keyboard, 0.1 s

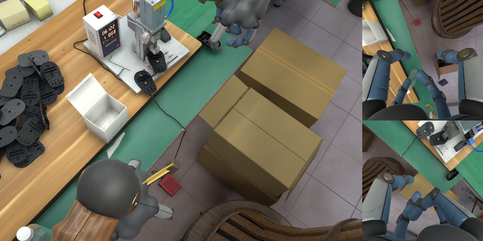R 193 713 621, -11 99 3, 64 5 76, 69, tips 0 -44 178, -26 0 118, 0 45 179, -19 0 175. L -52 706 131, 2 99 11, 98 1 -19, 106, tips 0 63 179, 55 0 179, 0 -63 179, 8 0 151. Camera 1011, 8 90 44, 100 -9 0

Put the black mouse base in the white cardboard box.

R> a8 f11 i2 e1 j2 ring 3 0 -1 L> a7 f3 w6 i1 q2 l2 x1 ring 2 0 -3
